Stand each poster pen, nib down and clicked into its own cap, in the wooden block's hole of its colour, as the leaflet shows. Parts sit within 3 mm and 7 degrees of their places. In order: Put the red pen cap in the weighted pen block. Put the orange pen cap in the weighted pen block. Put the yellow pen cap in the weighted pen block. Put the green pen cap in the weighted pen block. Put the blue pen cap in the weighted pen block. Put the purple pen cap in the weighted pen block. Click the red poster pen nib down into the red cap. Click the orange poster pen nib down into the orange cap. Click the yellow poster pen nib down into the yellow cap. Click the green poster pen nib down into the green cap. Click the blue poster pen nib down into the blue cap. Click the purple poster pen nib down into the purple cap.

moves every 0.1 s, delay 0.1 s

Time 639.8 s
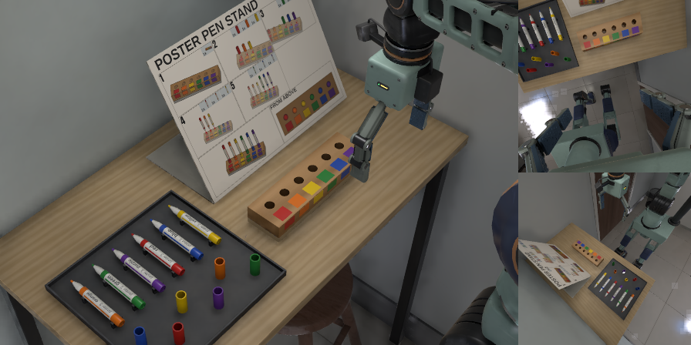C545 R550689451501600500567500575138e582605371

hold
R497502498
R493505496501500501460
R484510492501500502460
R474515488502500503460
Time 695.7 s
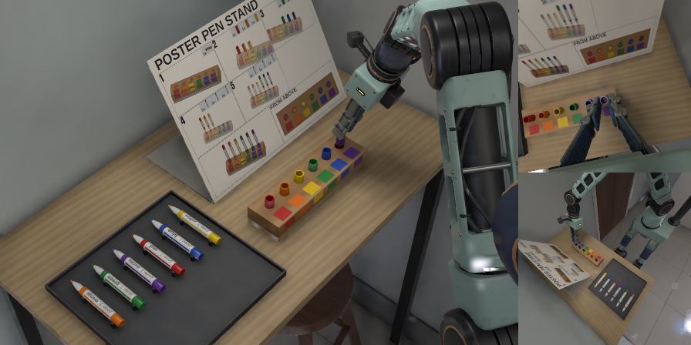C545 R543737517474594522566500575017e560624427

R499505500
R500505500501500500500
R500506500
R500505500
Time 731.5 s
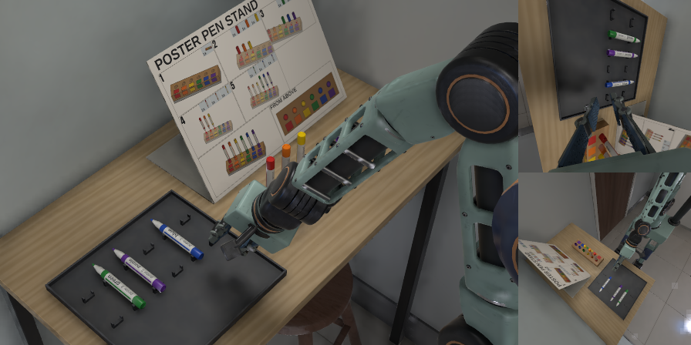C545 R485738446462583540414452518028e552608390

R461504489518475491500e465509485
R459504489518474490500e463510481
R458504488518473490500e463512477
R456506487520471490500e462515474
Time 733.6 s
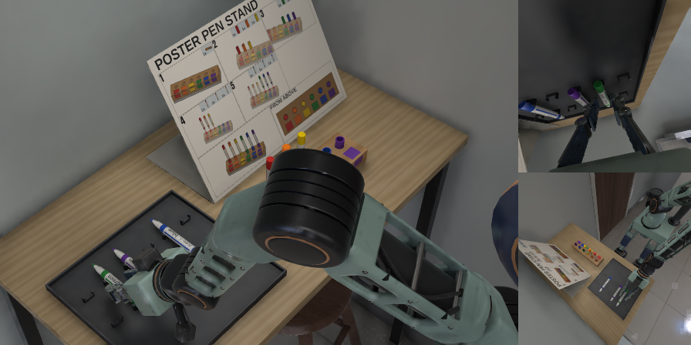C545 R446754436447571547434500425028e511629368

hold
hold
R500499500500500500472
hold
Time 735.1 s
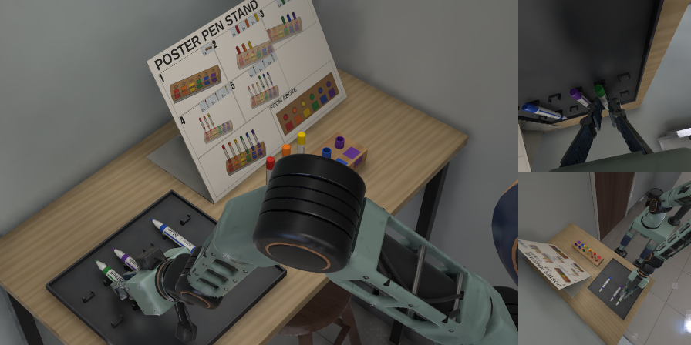C545 R449750437449572547429496430013e516625366

R545478511482526510500
R553480513479531512500
R557482514477533512500
R559482515477534512500
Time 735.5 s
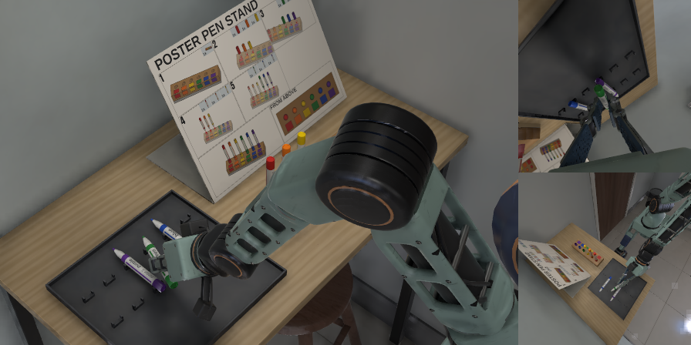C545 R469741441455577546411468467013e536612375

R558483515477534512500
R543488510483525509500
R529492508488517506500
R522494507491514505500
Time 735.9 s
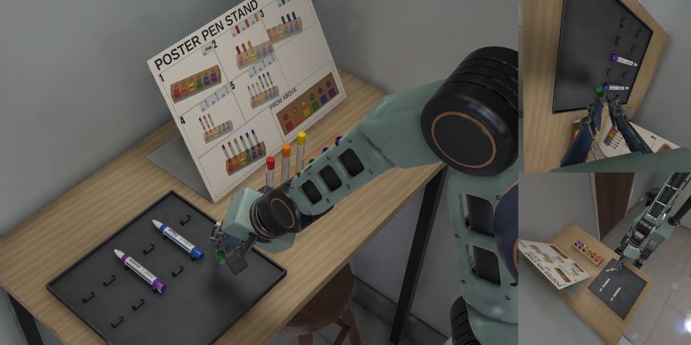C545 R489735445461582541414452514014e554607380

R521494507491513504500
R521494506492512504500
R522494509491513506500
R523494512490515508500
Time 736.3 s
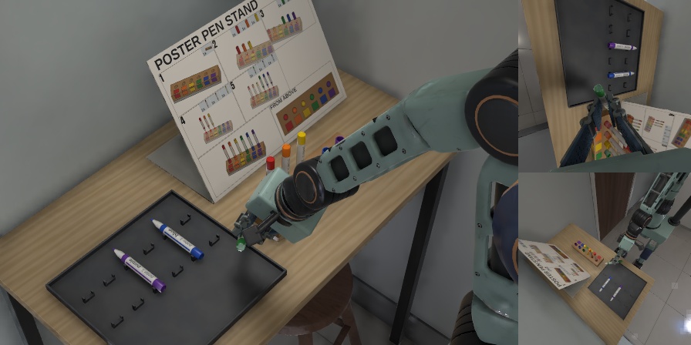C545 R498732448463585538422450537013e563605381

R522493515490517509500
R522493515490517510500
R525493521488522512500
R528491533485530517500
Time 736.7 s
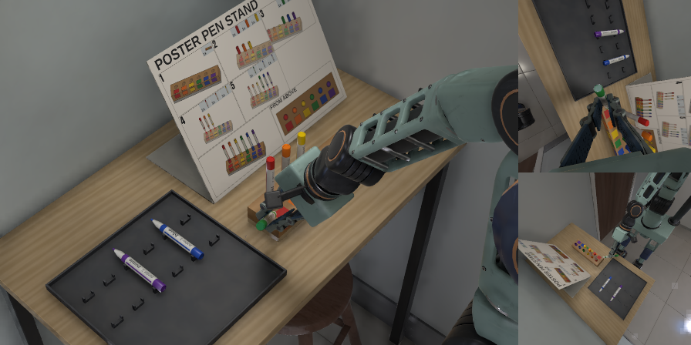C545 R510729454460585534445448566013e569605380

R529490541483534521500
R529490545483536522500e497503520
R529490546484536522500
R531490548483539524500
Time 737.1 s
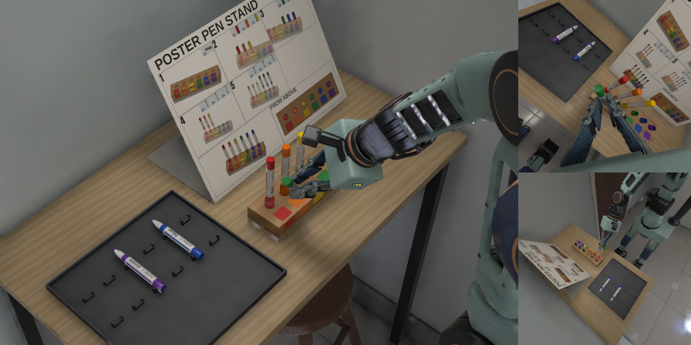C545 R520725469453581534491457590013e568605385

R528490547484536523500
R521491543486532520500
R512493538489526516500
R503497533492519511500
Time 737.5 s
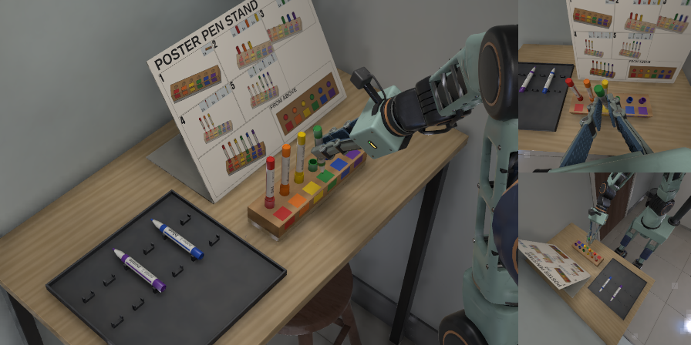C545 R532721489448574543550487585013e567608396

R495502524496511506500
R491507515
R493507507
R497503502500500500500
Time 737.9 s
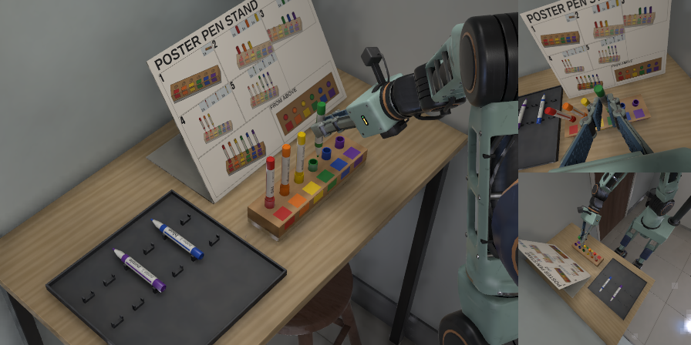C545 R530722500448572547566500575013e563611405

hold
hold
hold
R499503499
R498507499
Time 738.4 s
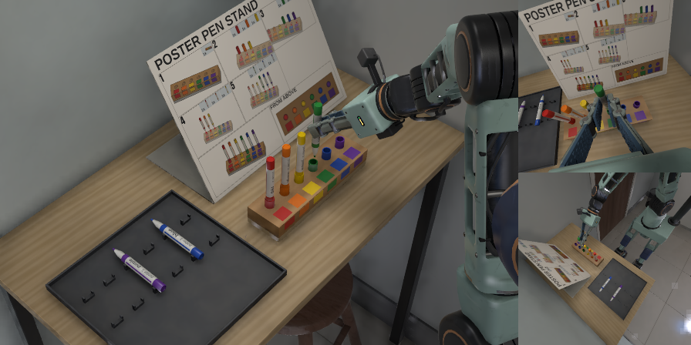C545 R530722500448572547566500575013e563611405

R498512500
R500515500
R500516500
R500516500
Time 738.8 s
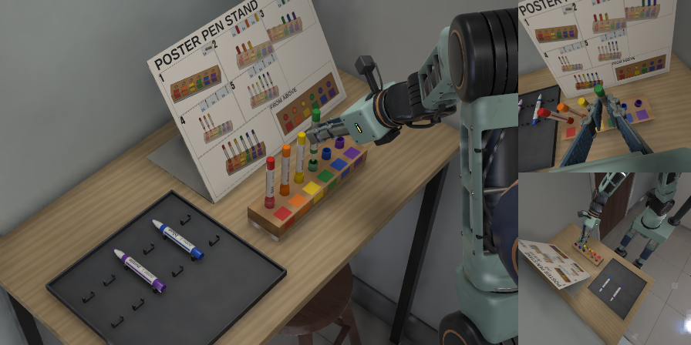C545 R530728500448572547566500575013e562613410

R500513500
R500511500
R500508500
R500506500
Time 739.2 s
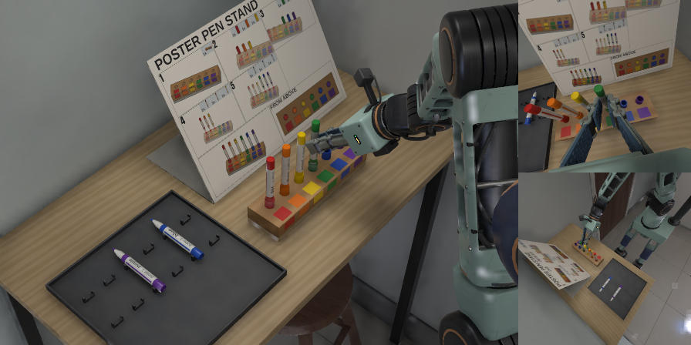C545 R529733500448571547566500575013e561614413

hold
hold
R500503499
R500501499499500499514
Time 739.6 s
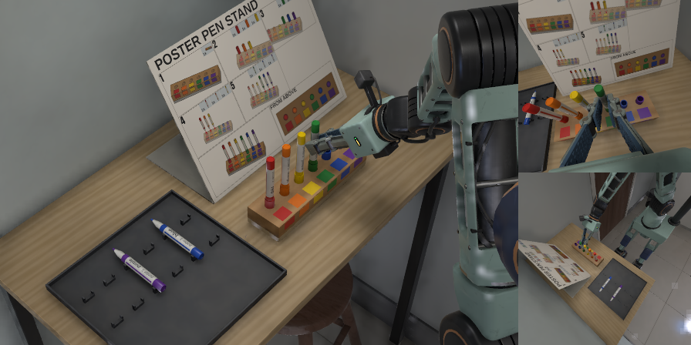C545 R529733500447571547566500575013e561615413

hold
hold
R500500500500500500500
hold
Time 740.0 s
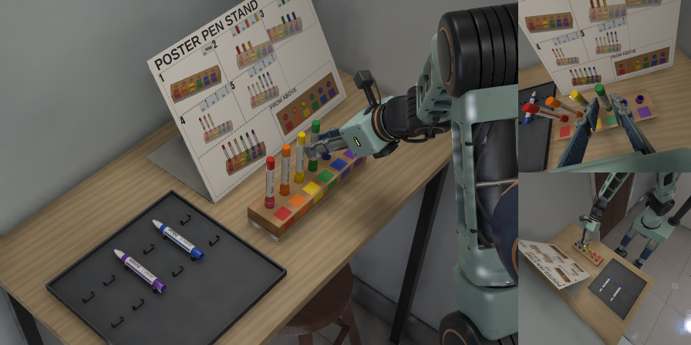C545 R530733500448571547566500575028e561615413

R503498498
R506497494
R509495489501498499500
R510495483503494496500
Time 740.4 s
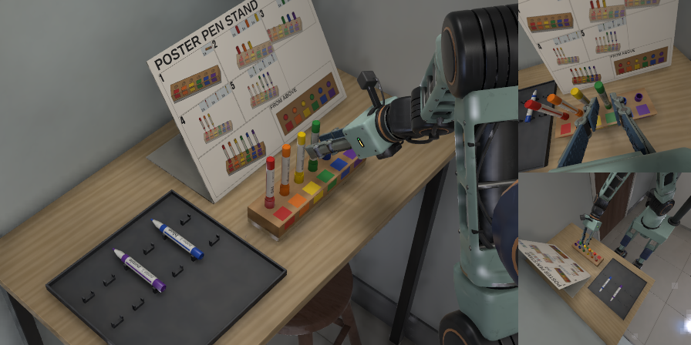C545 R532732498448571547566499576028e562613411

R507496478506487492500
R501499474509480487500
R493503470513472482500
R486506468515466478500
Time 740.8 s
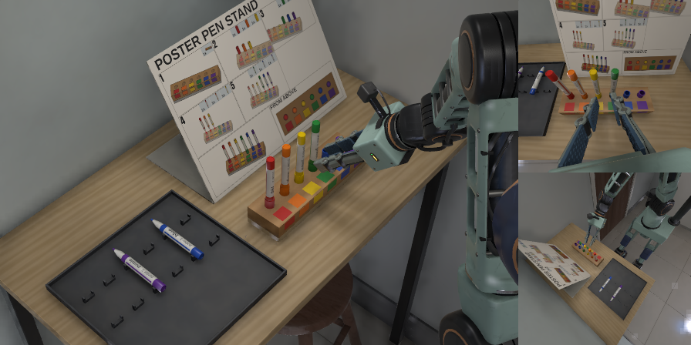C545 R532731486448575542539478589028e564610403

R483507467516463476500
R483507469516465478500
R488505478511475485500
R494503489506486492500
